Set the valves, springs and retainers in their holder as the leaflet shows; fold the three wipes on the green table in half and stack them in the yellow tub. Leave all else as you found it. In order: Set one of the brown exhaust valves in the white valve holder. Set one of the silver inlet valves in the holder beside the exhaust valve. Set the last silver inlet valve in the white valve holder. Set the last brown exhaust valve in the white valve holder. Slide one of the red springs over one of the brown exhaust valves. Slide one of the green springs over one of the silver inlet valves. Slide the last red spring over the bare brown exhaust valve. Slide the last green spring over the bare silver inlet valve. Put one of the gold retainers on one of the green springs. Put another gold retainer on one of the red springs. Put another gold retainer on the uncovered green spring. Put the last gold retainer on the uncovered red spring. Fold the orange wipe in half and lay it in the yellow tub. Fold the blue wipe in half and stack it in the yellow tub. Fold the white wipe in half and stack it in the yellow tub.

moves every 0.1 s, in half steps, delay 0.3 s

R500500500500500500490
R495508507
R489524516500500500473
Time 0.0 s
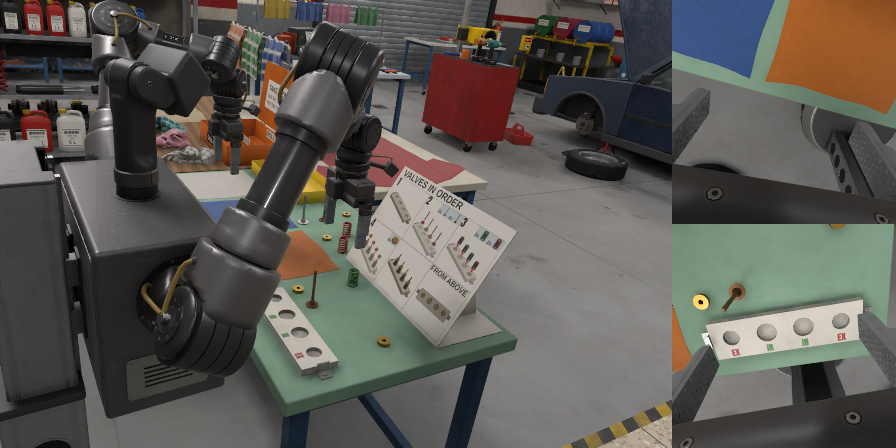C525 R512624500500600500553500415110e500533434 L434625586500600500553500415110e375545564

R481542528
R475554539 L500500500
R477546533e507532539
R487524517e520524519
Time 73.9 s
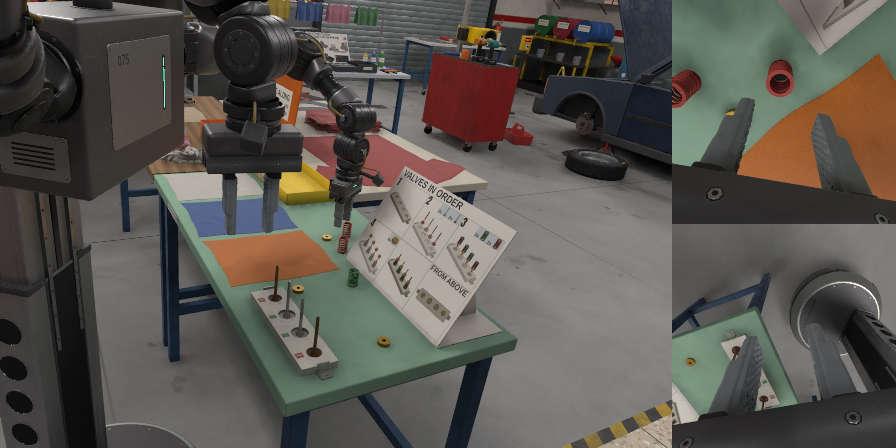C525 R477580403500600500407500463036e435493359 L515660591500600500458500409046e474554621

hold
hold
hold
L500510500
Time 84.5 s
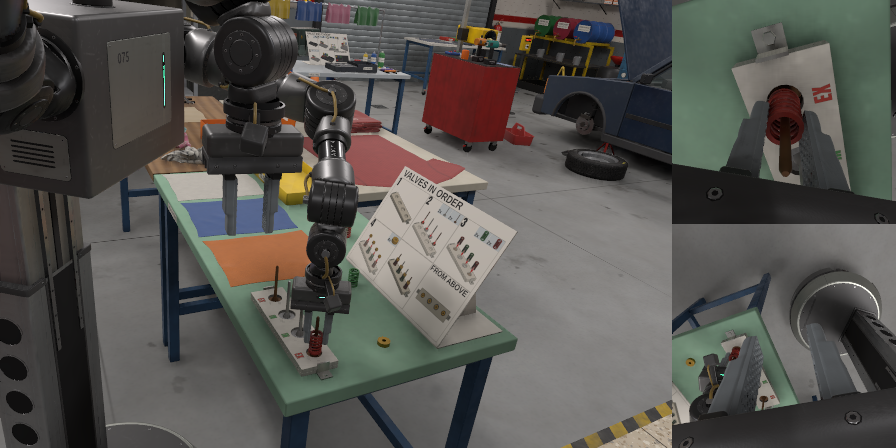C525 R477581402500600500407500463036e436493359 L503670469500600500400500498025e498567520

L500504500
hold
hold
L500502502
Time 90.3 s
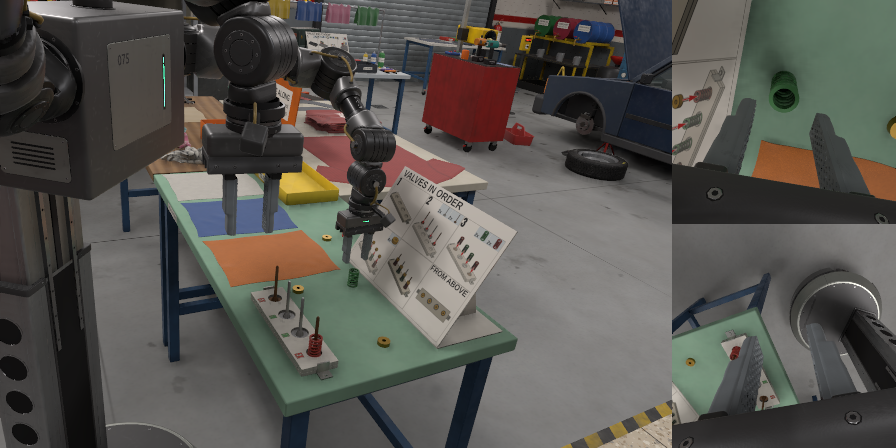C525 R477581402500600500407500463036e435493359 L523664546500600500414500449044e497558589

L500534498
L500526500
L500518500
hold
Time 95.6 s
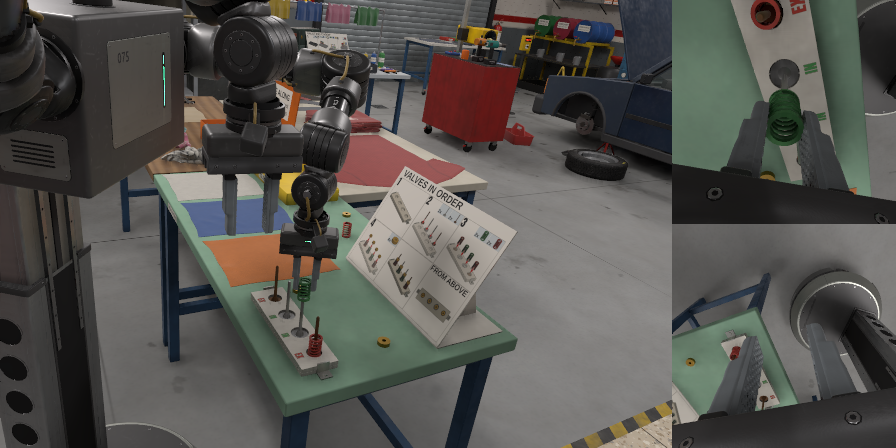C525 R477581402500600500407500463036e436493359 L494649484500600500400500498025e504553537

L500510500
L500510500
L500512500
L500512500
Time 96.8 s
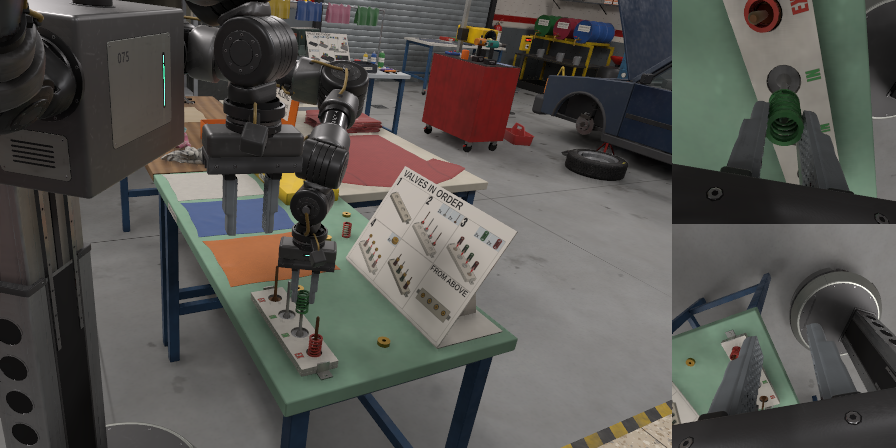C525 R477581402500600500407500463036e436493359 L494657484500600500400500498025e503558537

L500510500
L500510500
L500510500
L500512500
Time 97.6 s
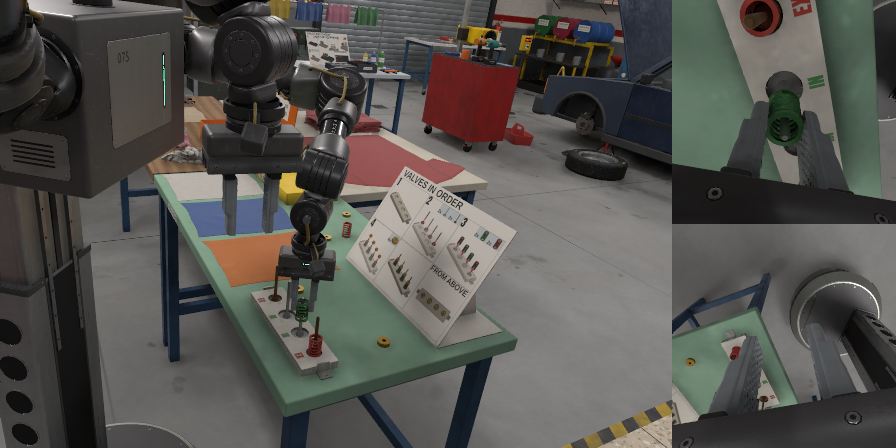C525 R477581402500600500407500463036e436493359 L494662484500600500400500498025e503562536

L500512500
L500510500
L500510500
L500512500
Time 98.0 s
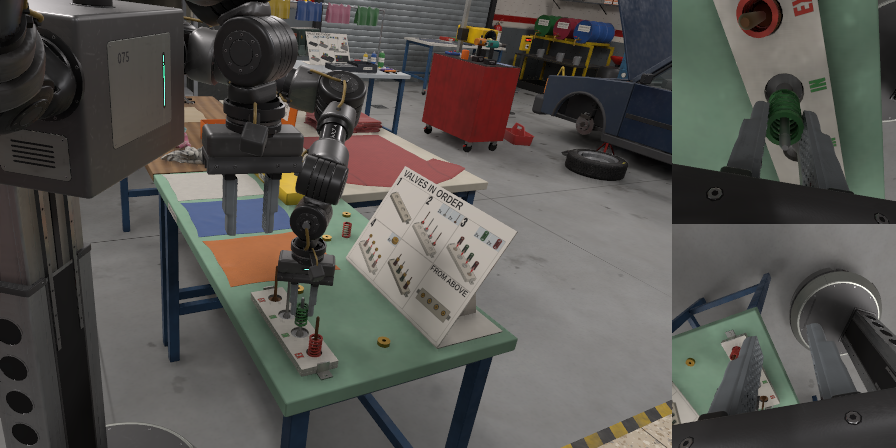C525 R477581402500600500407500463036e436493359 L494665484500600500400500498025e503564536

L500512500
L500512500
L498510500
L498510500
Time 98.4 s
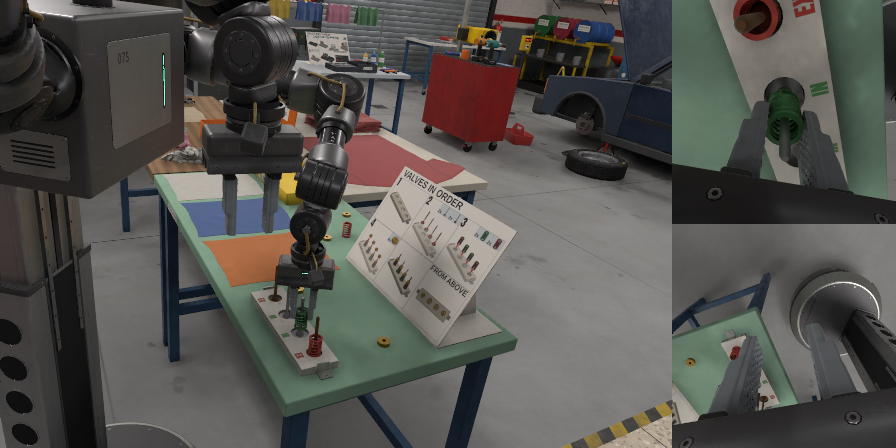C525 R477581402500600500407500463036e436493359 L494667484500600500400500498025e502565535

L500506500
L500506500
L500506500
L500506500
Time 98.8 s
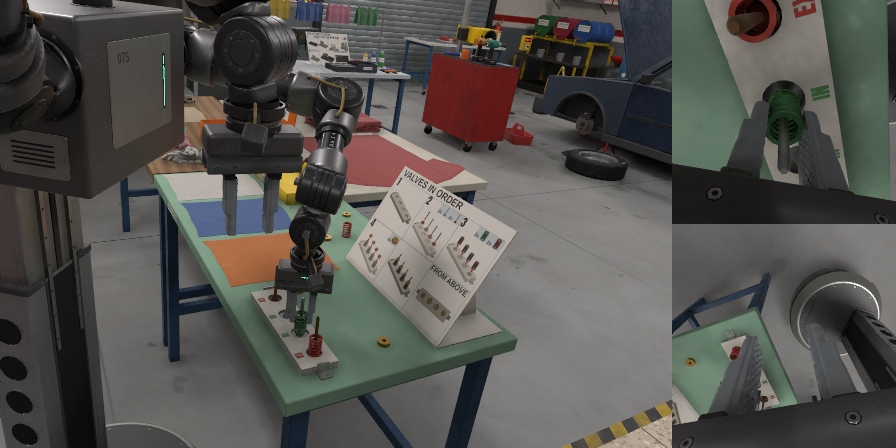C525 R477581402500600500407500463036e436493359 L494669484500600500400500498025e502567535

L500504500
L500504500
hold
L498502500
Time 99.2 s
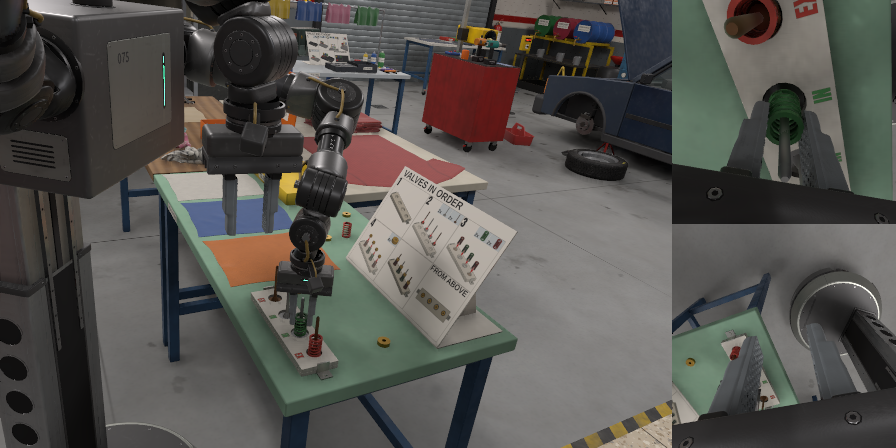C525 R477581402500600500407500463036e436493359 L494670484500600500400500498025e502568535

L498502500
hold
L500502500
L500502500
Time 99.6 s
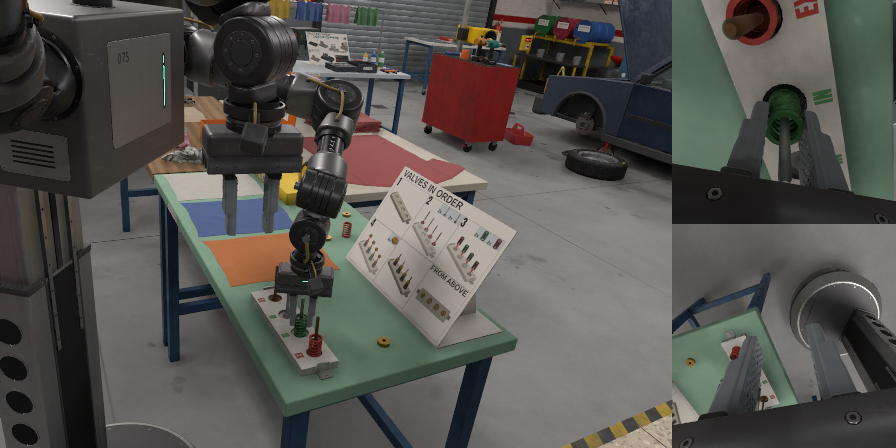C525 R477581402500600500407500463036e436493359 L494671484500600500400500498025e501568535

L500502500
L500502500
hold
L500502500
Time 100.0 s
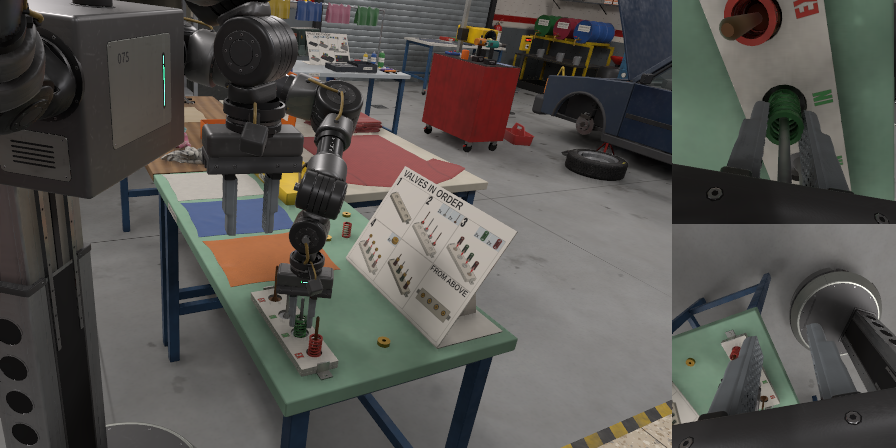C525 R477581402500600500407500463036e436493359 L494672484500600500400500498025e501569535

L500504500
L500500500
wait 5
L500500502500500500522
hold
hold
hold
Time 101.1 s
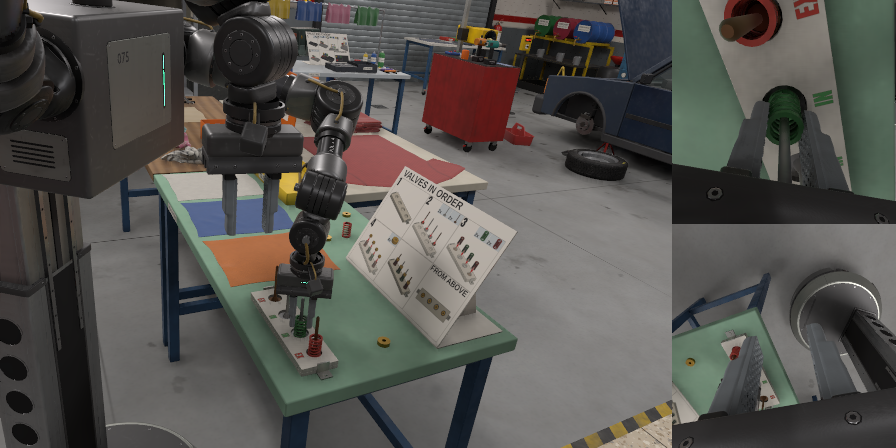C525 R477581402500600500407500463036e436493359 L494672484500600500400500498025e501569535

hold
hold
hold
hold
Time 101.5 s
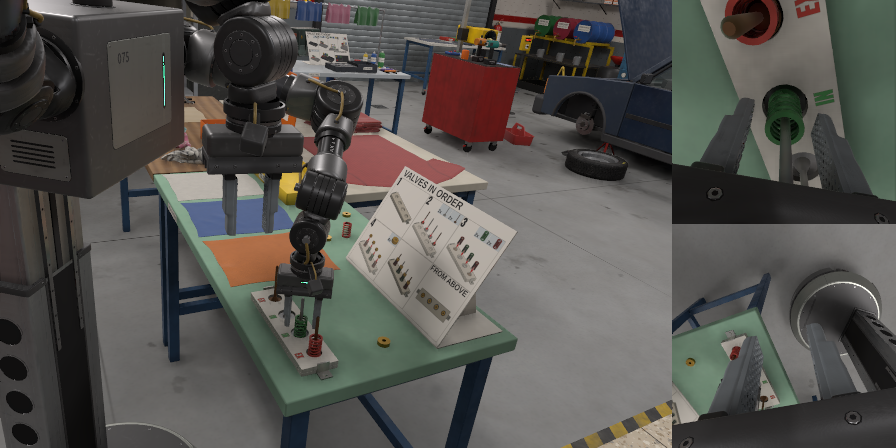C525 R477581402500600500407500463036e436493359 L494672484500600500400500498047e501569535

L498480500
L498456500
L500432500
L500418502
L501416508
L501426518e508442523
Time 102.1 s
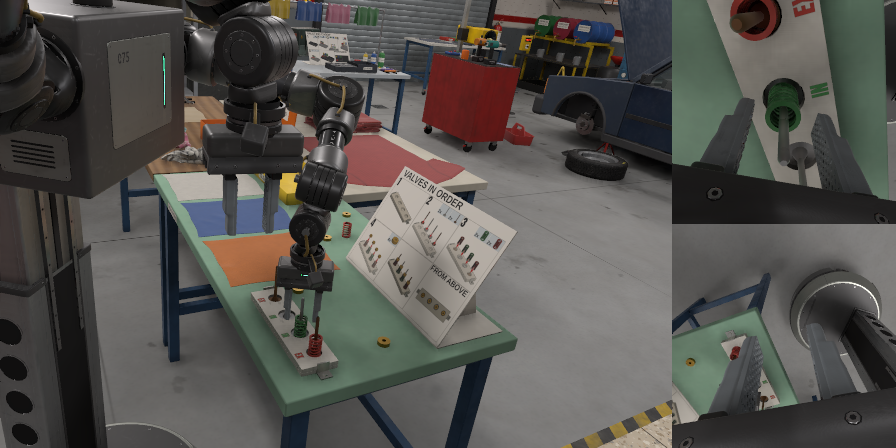C525 R477581402500600500407500463036e436493359 L494666484500600500400500498047e502566536

L503450540500496500500e508458541
L505472562500490500500e507472560
L505492582500488500500
L507496592500490500500
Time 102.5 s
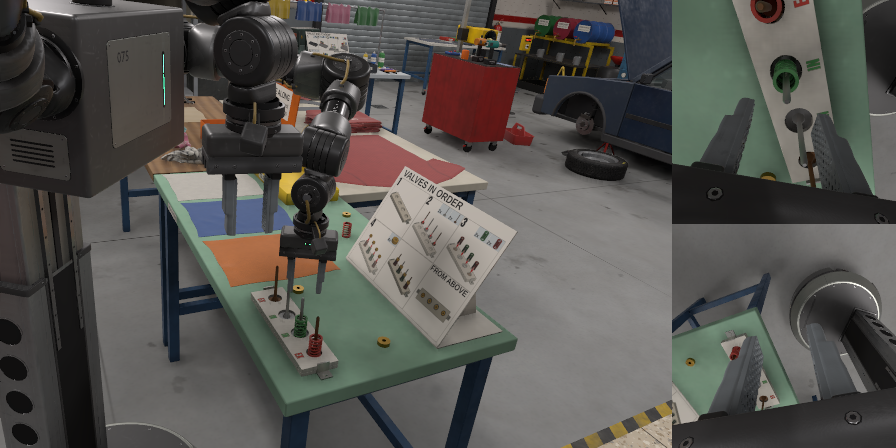C525 R477580402500600500407500463036e436493359 L495650487500600500400500498047e504555539

L507500592500490502500
L508500590500488502500
L507502592502488500500
L507500592502490500500e482494591
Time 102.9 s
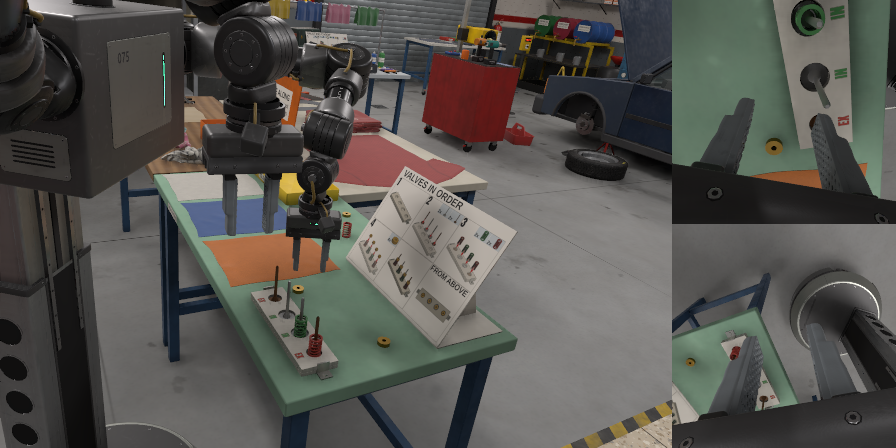C525 R477581402500600500407500463036e436493359 L496648504500600499400500490047e505551555

L507500594500490500500e477488587
L507500592500488500500e473490586
L507502592500488500500
L508498590500488500500
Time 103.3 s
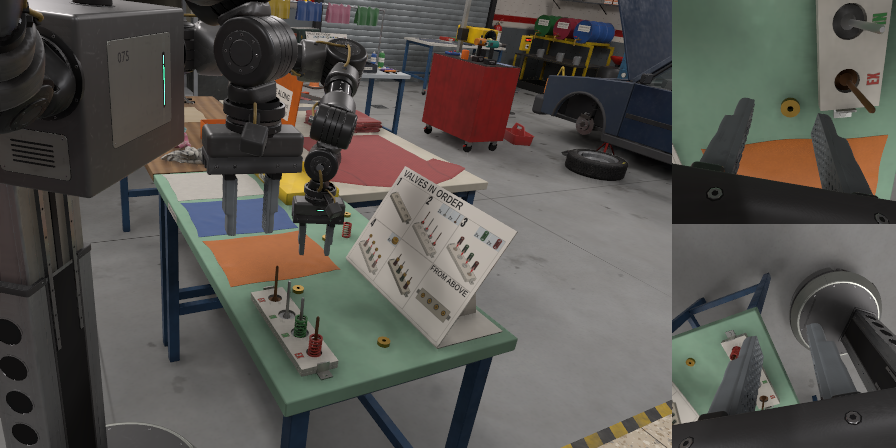C525 R477580402500600500407500463036e436493359 L497648523500600500402500482047e502551574

L507500592500490500500
L504502591500490500500
L507502592502488500500
L507500592502488500500e451490568
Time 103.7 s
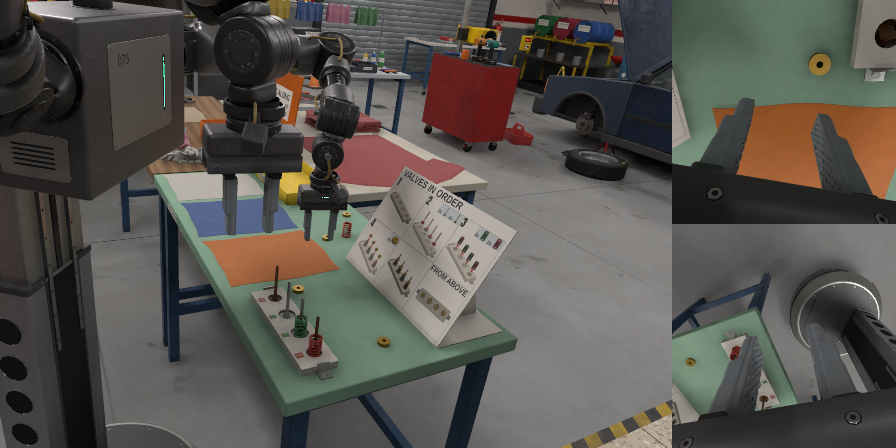C525 R477580402500600500407500463036e435493359 L499648542500600500403500474047e496549593

L507500592500488500500
L508500590500490500500
L509500592500490500500
L509500592500488500500
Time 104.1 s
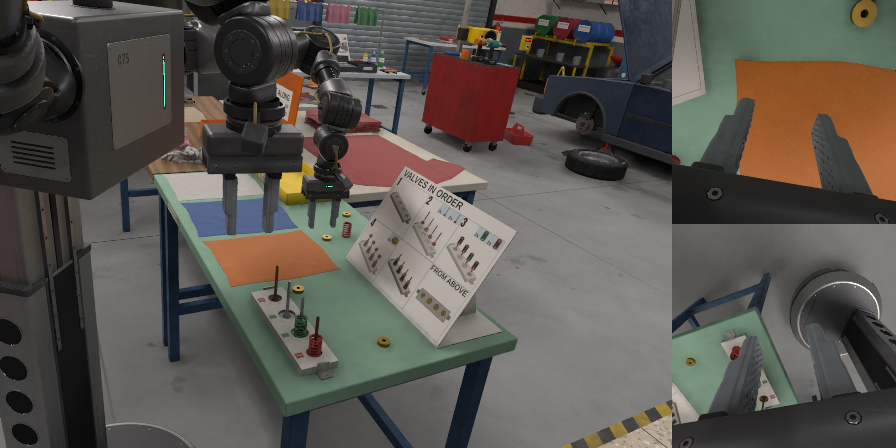C525 R477580402500600500407500463036e435493359 L500648561500600500406500466047e485548609

L510502590500488500500
L516504589502490500500e460496536
L526506585502492500500e472496523
L535508581502492500500e482498513
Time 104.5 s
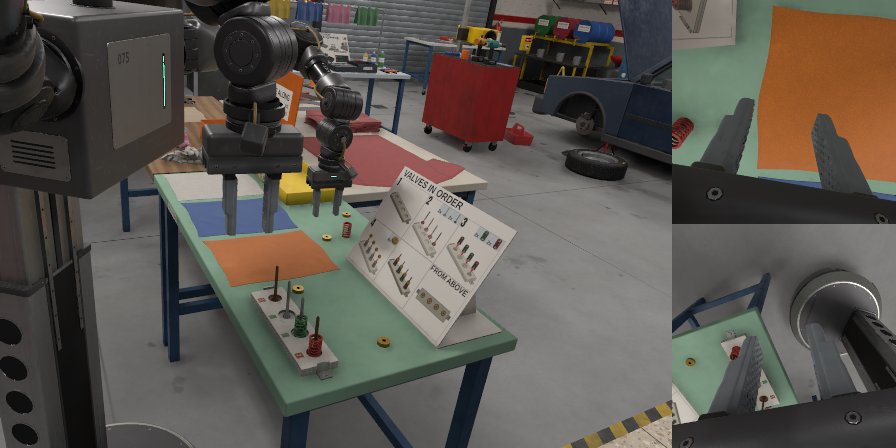C525 R477581402500600500407500463036e436493359 L502648580500600499409500459047e473548622

L541510580500492500500
L541512580500492500500
L538520576500492500500
L537528569502492500500
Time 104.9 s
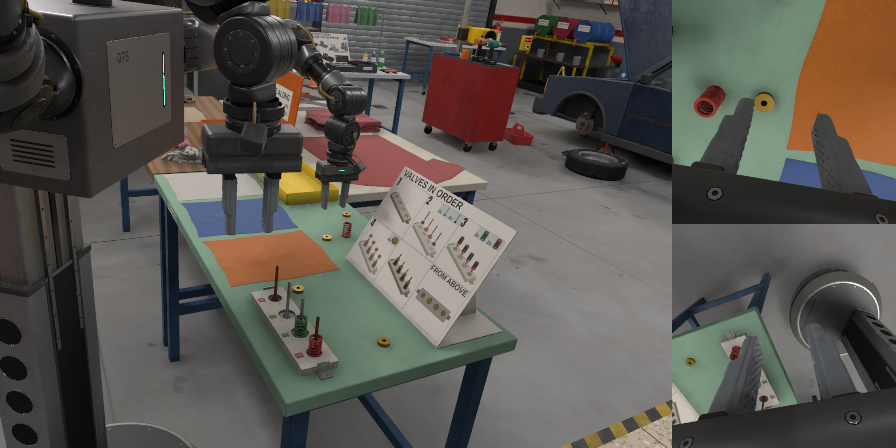C525 R477581402500600500407500463036e436493359 L508650597500600500411500453047e467548628

L530542553
L523550538
L516546523
L511532514
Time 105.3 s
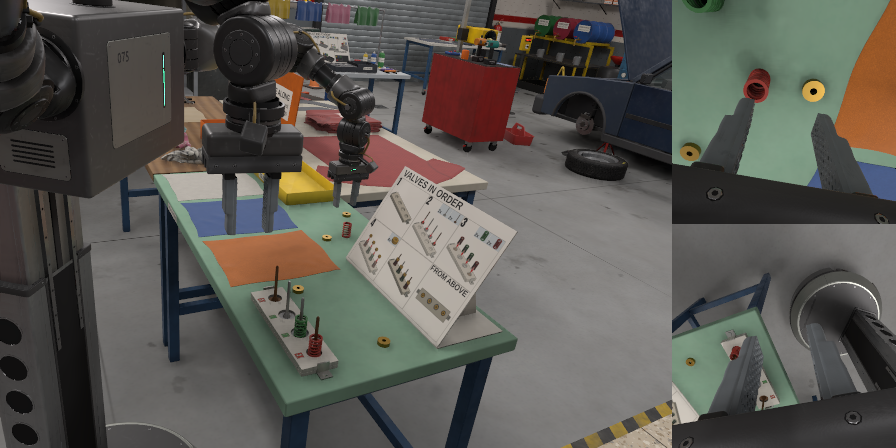C525 R477580403500600500407500463036e436493359 L516654613500600500414499448047e467550627

L503516508
hold
hold
hold
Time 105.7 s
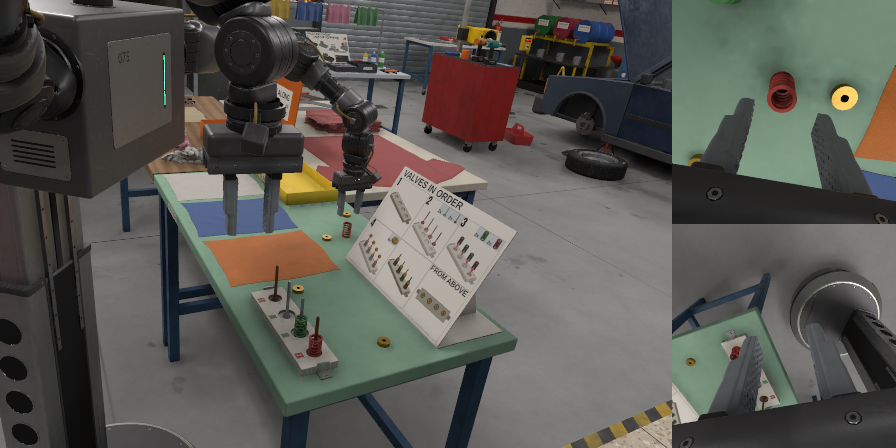C525 R477581402500600500407500463036e436493359 L519663617499600500414500449047e471555624

hold
L502510500
L502520500
L502530500
L500536498
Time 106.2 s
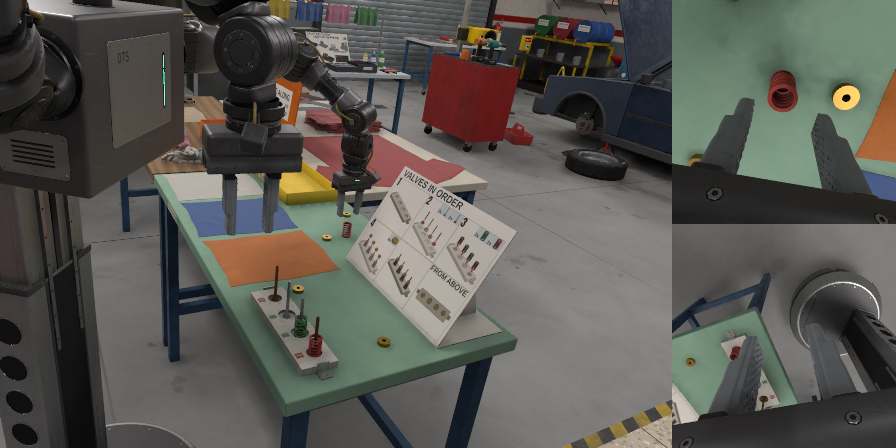C525 R477581402500600500407500463036e436493359 L519663617500600500414500448047e471556624

L502538498e510518486
L502534500e512516486
L502526500
L500516500
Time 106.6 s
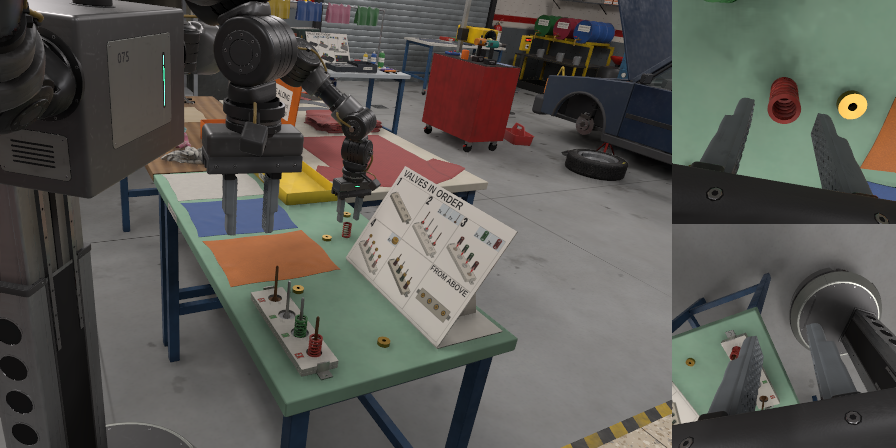C525 R477581402500600500407500463036e436493359 L519669617500600500414500448047e472559622

L498508500
hold
hold
hold
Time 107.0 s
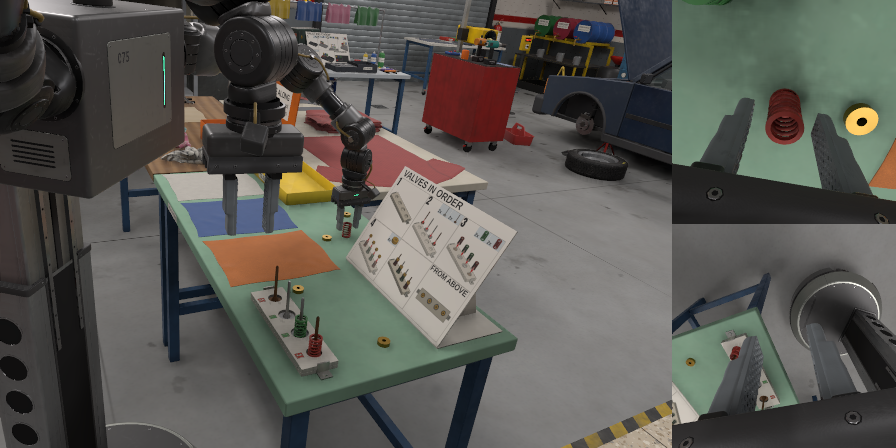C525 R477581402500600500407500463036e436493359 L520674617500600500414500448047e474562620

L502500500500500500460
L500500500500500500460
L500500500500500500460
hold
L500498498500500500469
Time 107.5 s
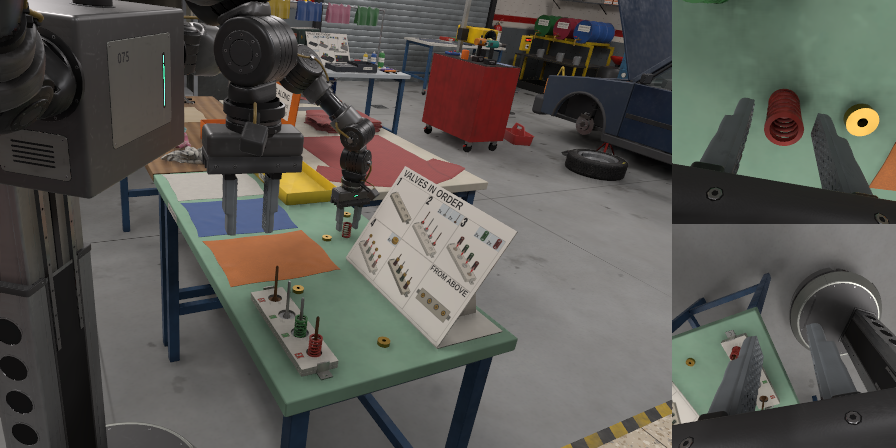C525 R477581402500600500407500463036e436493359 L520675617500600500414500448047e474562619

hold
L500500500
hold
hold
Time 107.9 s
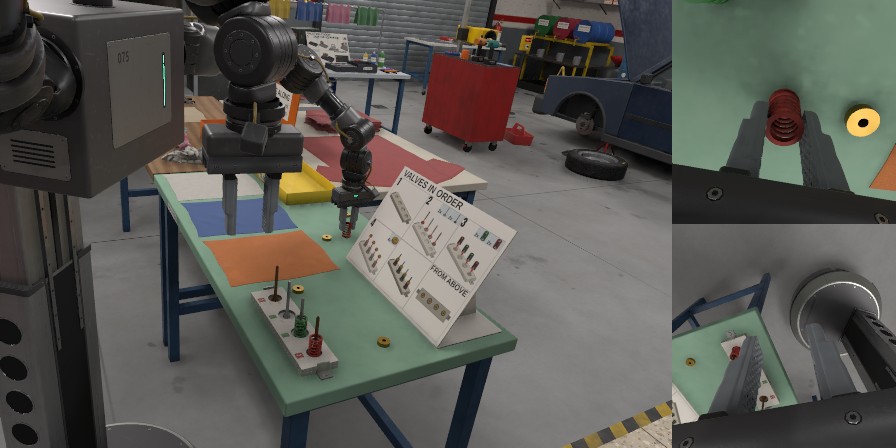C525 R477581402500600500407500463036e436493359 L520675617500600500414500448025e474562619

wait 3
L500480500
L500458498
L497438492
L491430483
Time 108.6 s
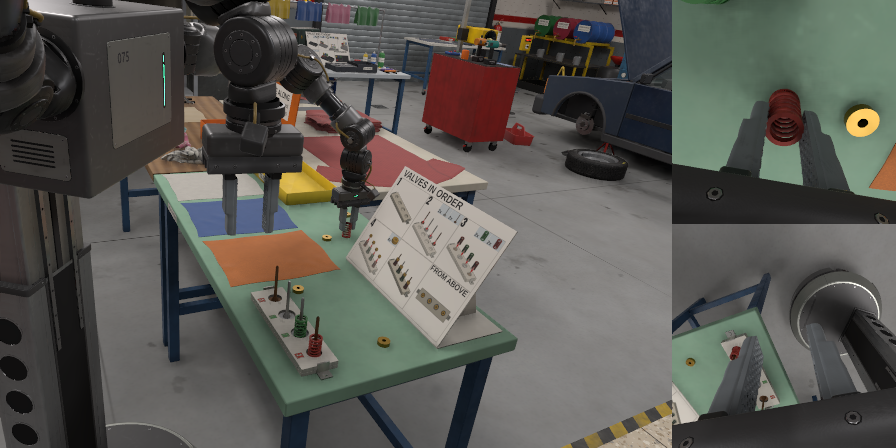C525 R477581402500600500407500463036e436493359 L519675617500600500414500448025e474563619

L483438464500506500500
L476454445500510500500
L467468433500510500500e492478510
L466474425498510500500e497482505
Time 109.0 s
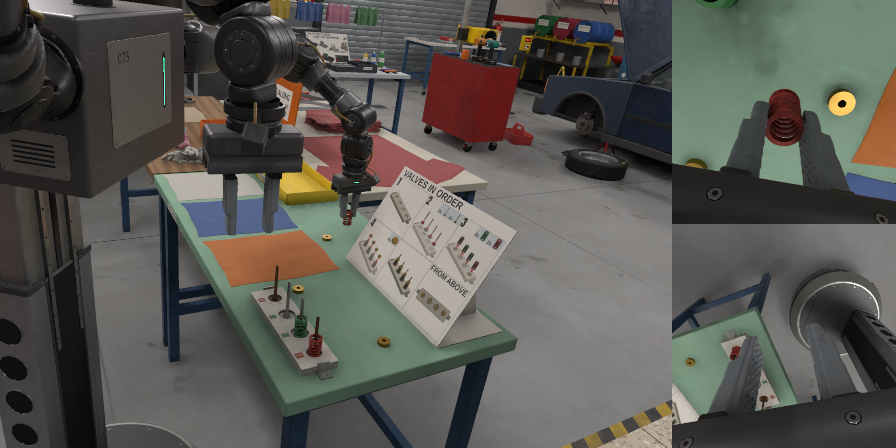C525 R477581402500600500407500463036e436493359 L518662615500600500414500449025e471556624

L464476423498512500500e504482499
L463474421498512502500e507488495
L463474421500512502500e509492492
L463476421500512500500e518492489
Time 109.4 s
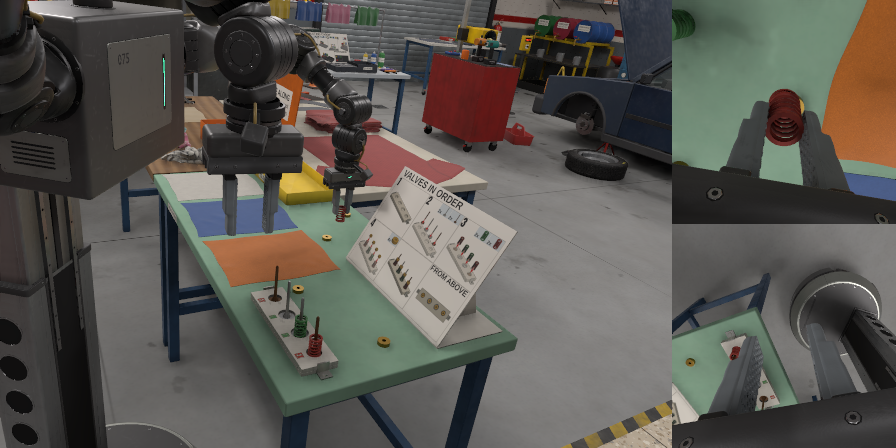C525 R477581402500600500407500463036e436493359 L512655601501600500410501456025e469551626

L464476423500512500500
L463476421498512500500
L463478421498510502500
L465478421500510502500
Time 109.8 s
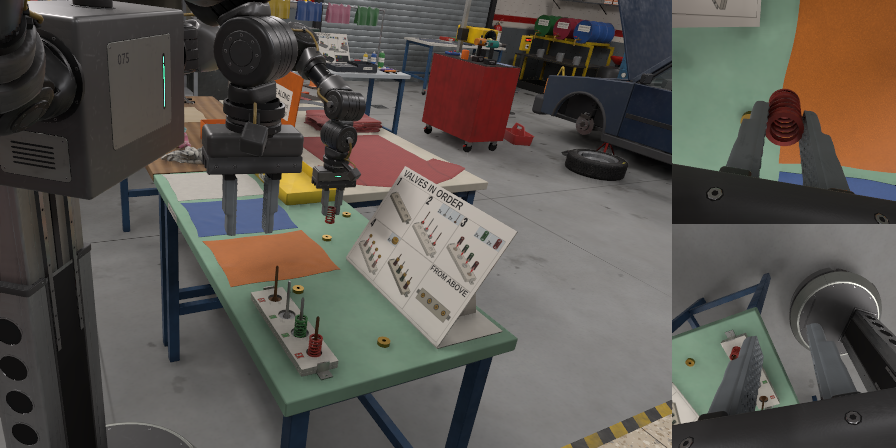C525 R477580402500600500407500463036e436493359 L504650585501600500407501464025e471549624

L465482419500512500500
L467488419500512500500e549492446
L469494416500512500500
L470498416500512500500
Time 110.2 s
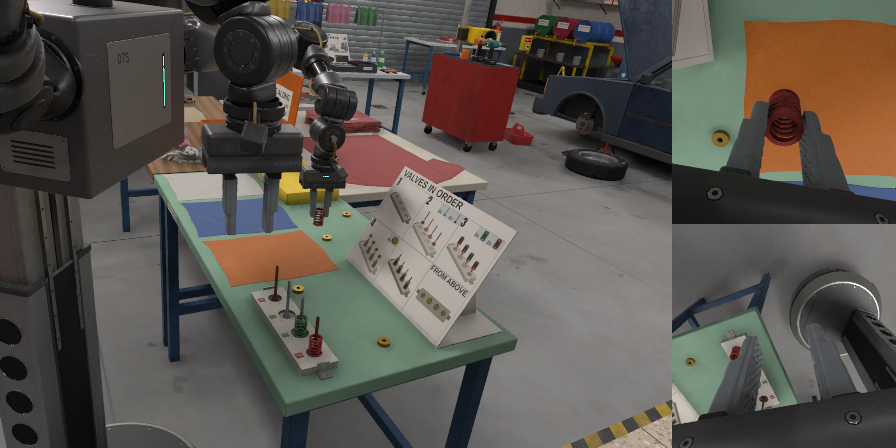C525 R477581403500600500407500463036e436493359 L497646568500600501404500471025e477547619

L470500416498512502500
L470502416498514502500
L470502416500514500500
L470500416500512500500e548502404
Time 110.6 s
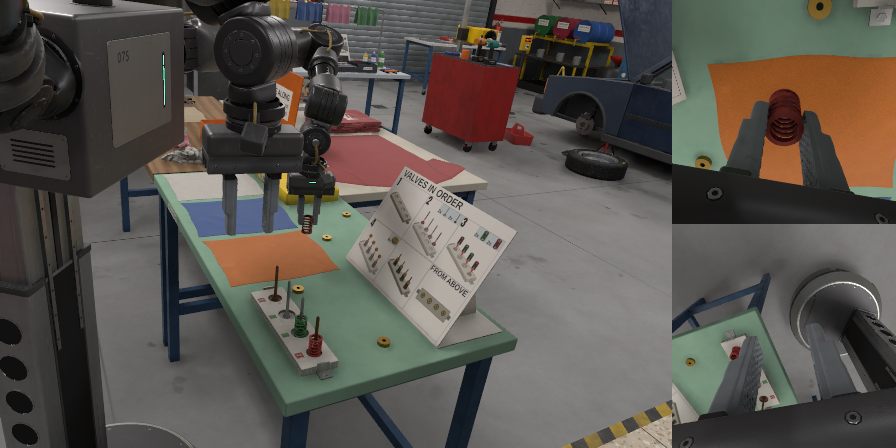C525 R477581402500600500407500463036e436493359 L490644551501600500402501479025e488547606

L468500414500512500500e543502399
L470500416500512500500e537504400
L472500422498512500500e528504408
L476502433498510500500e520504419
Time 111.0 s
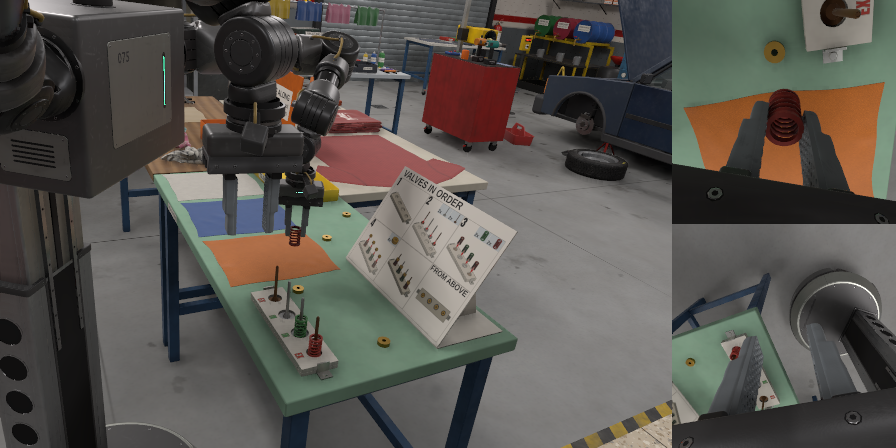C525 R477581403500600500407500463036e436493359 L484645534500600500401500488025e498548588

Re502496500 L482498448500508500500e513504435
L487500464500506500500e508504456
L492500481
L497502494
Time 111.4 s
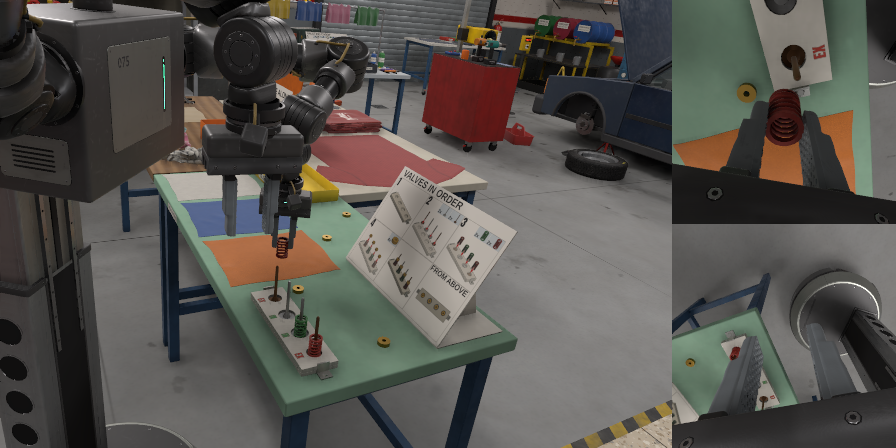C525 R477581402500600500407500463036e435494359 L479645518500600500400500496025e504549568

hold
hold
hold
L500502500
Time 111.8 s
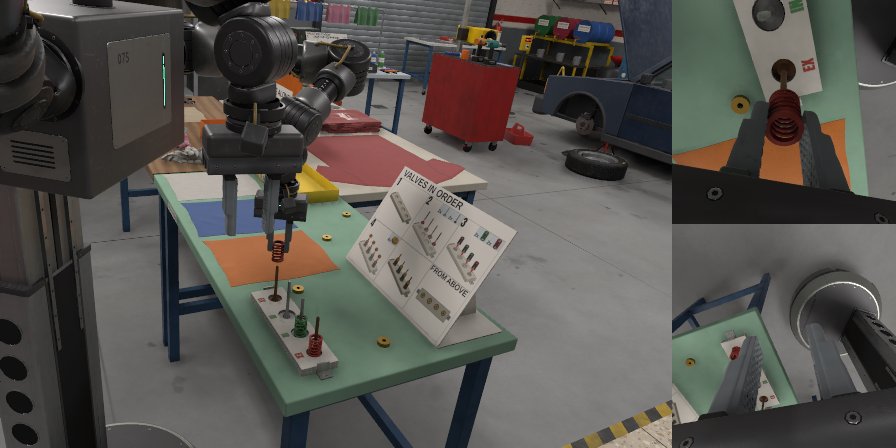C525 R477581402500600500407500463036e436493359 L477645515500600500400500498025e505550562

L500506500
L500510500
L500512502
L500512502
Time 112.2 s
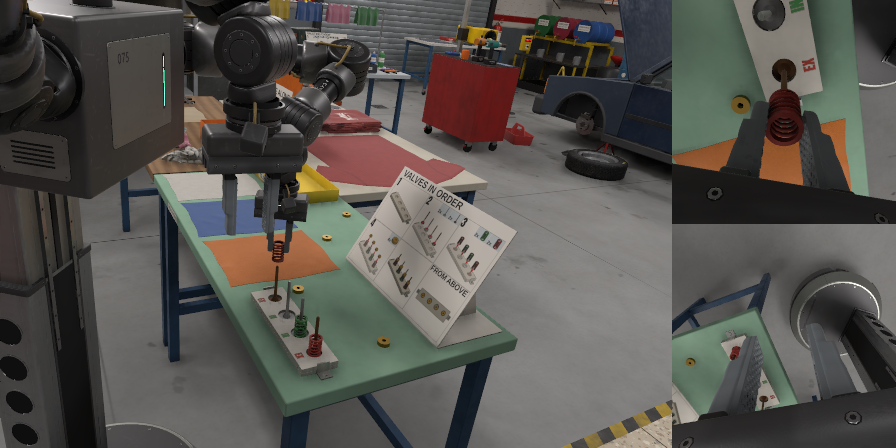C525 R477581402500600500407500463036e436493359 L478645515500600500400500498025e505550562

L500512500
L500512500
L500512500
L500512500
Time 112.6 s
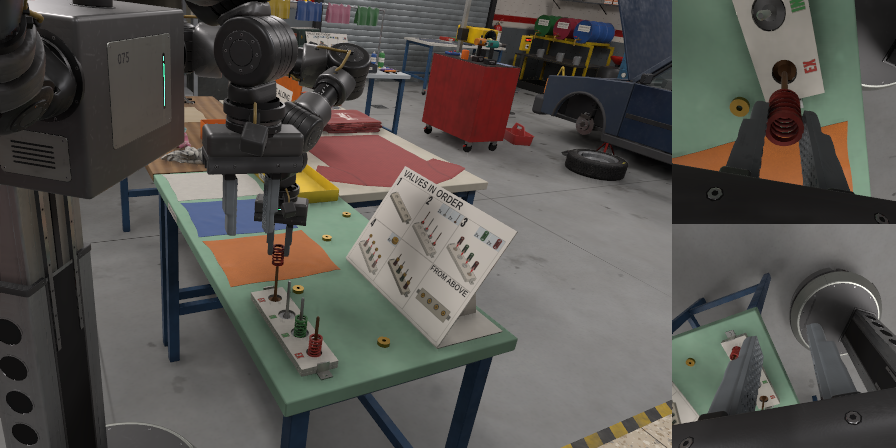C525 R477581402500600500407500463036e436493359 L478648515500600500400500498025e504552562

L500512500
L498510500
L500510500
L500512500
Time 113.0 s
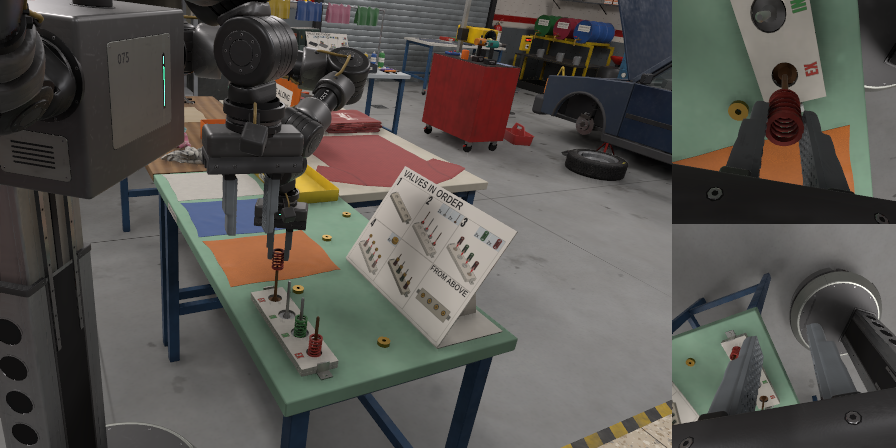C525 R477581402500600500407500463036e436493359 L478650515500600500400500498025e504554562

L500512500
L498512500
L500512500
L500512500
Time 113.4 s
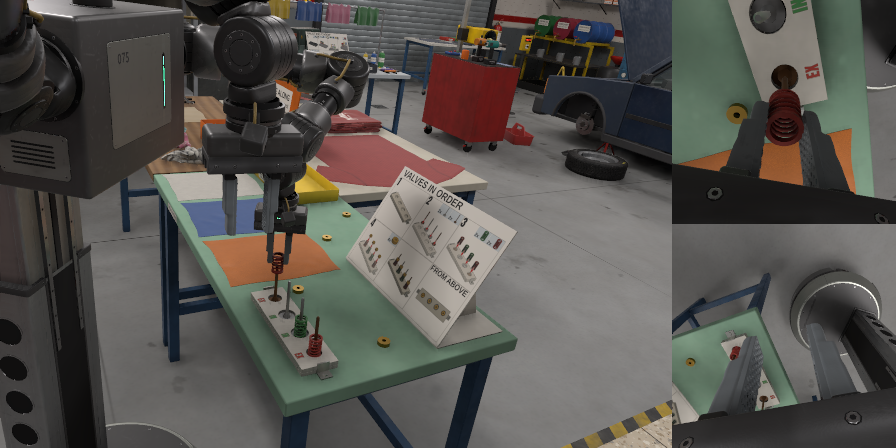C525 R477581402500600500407500463036e436493359 L478653515500600500400500498025e504556562

L500510500
L500510500
L500512500
L500512500
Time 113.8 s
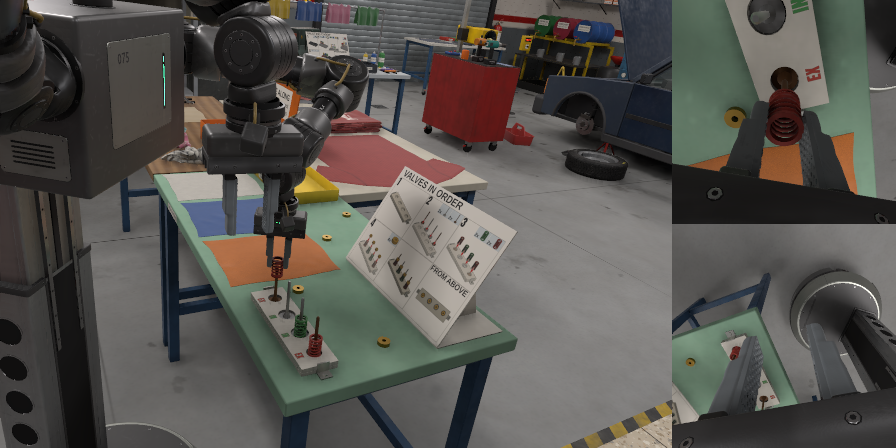C525 R477581402500600500407500463036e436493359 L478655515500600500400500498025e504559562

L500512500
L500510500
L500510500
L498512500
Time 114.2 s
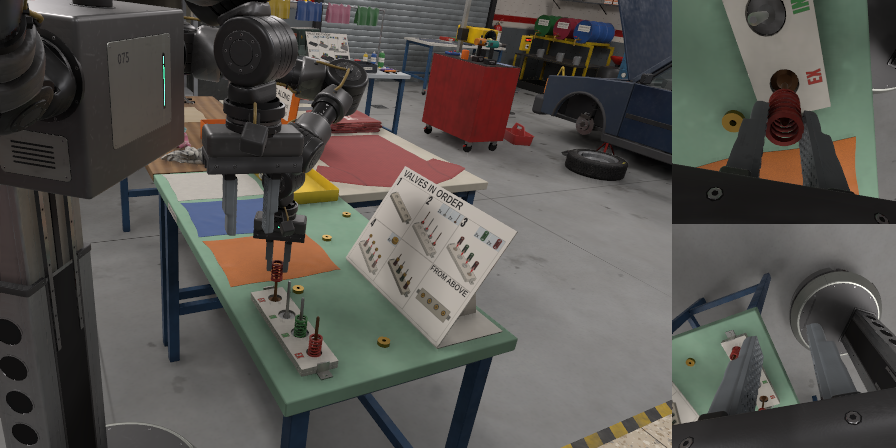C525 R477581402500600500407500463036e436493359 L478658515500600500400500498025e504561562

L498512500
L500512500
L500512500
L500512502
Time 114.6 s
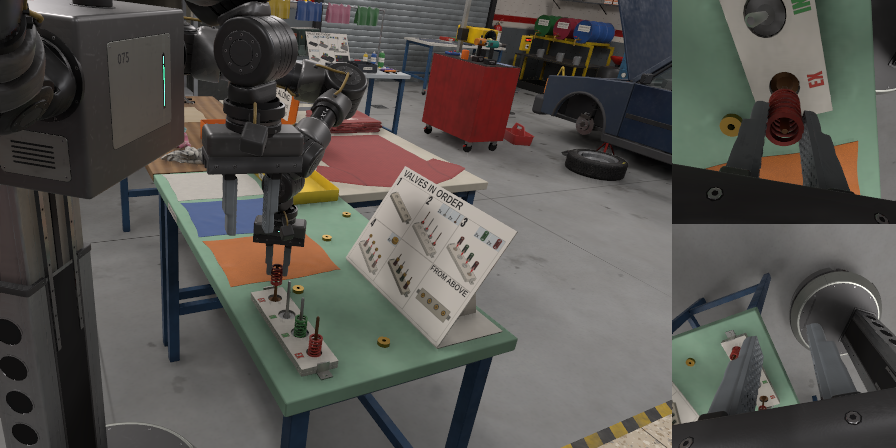C525 R477581402500600500407500463036e436493359 L477660515500600500400500498025e503563563

L500510502
L500510500
L498512500
L500512500
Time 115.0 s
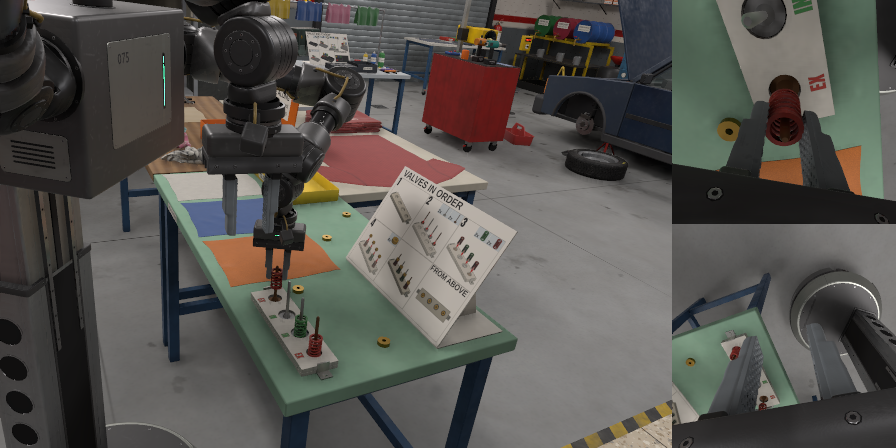C525 R477581402500600500407500463036e436493359 L478663515500600500400500498025e503565563

L500512500
L500512500
L500512500
L500510500
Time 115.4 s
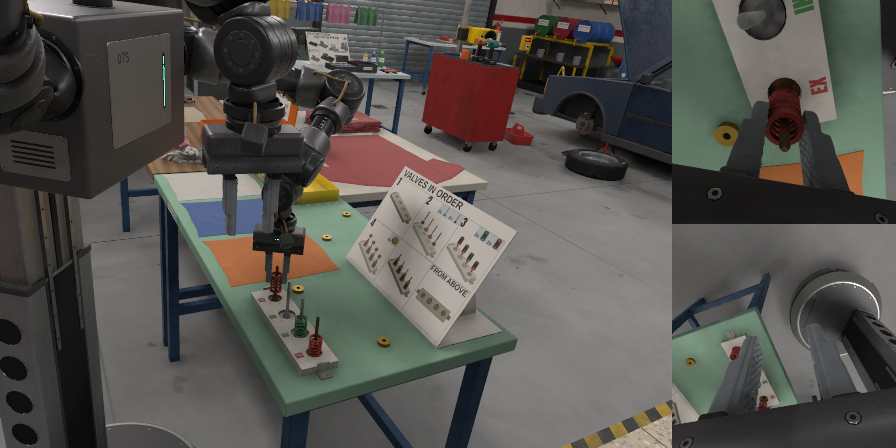C525 R477581402500600500407500463036e436493359 L478665515500600500400500498025e502567563

L500510500
L500510500
L500508500
L500506500
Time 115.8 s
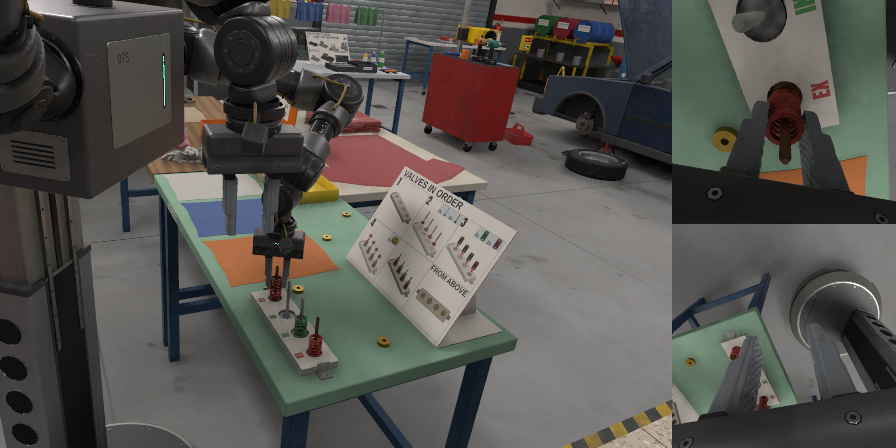C525 R477581402500600500407500463036e436493359 L478668515500600500400500498025e502569563

L498506500
L498506500
L500506500
L500504500
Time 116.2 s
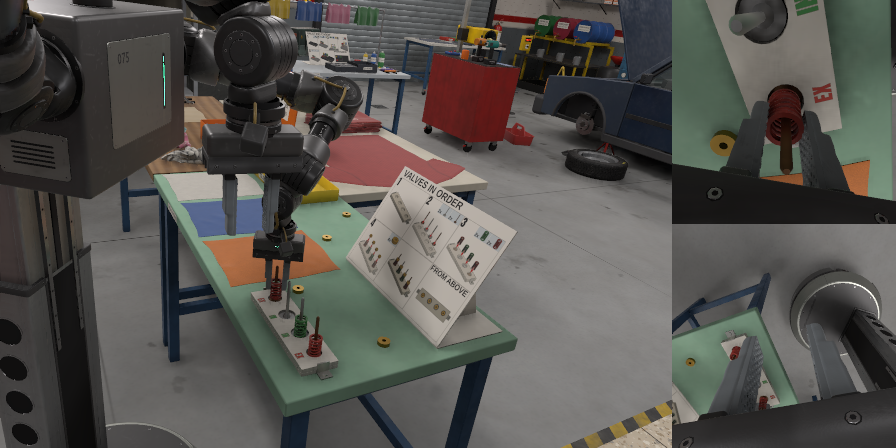C525 R477581402500600500407500463036e436493359 L478670515500600500400500498025e502571563

L500504500
hold
L500502500
L500502500
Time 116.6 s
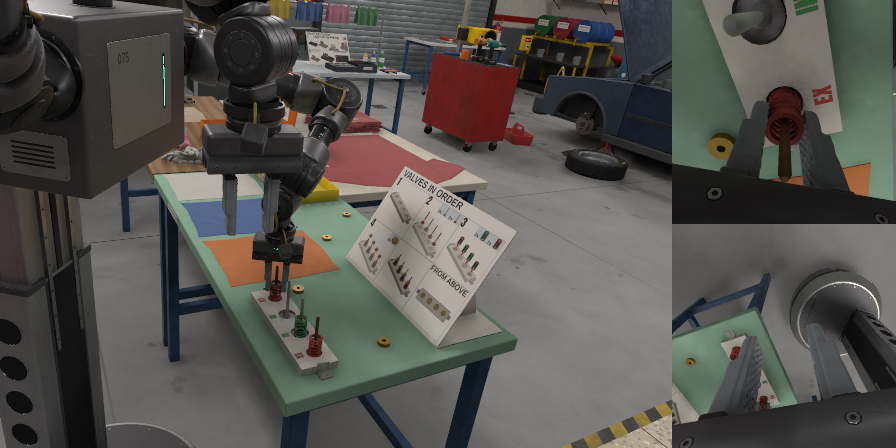C525 R477581402500600500407500463036e436493359 L478671515500600500400500498025e501572563

hold
L500502500
hold
L500502500
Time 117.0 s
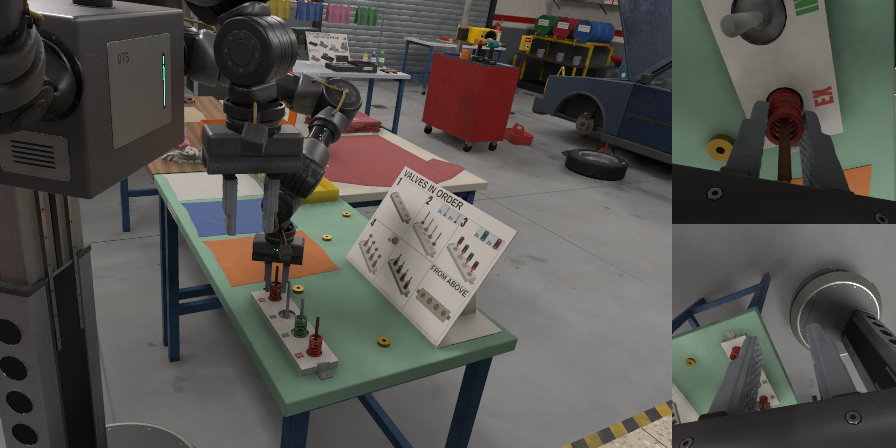C525 R477581402500600500407500463036e436493359 L478671515500600500400500498025e501573563

L500502500
Le501496496
L500500500
hold
hold
